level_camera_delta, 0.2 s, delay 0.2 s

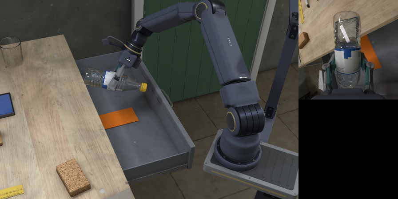R -100 985 1165, -49 79 -37, -4 40 91, 60. Camera 1931, 2 67 74, 100 -3 0

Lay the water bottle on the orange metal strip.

R518540540536472522491
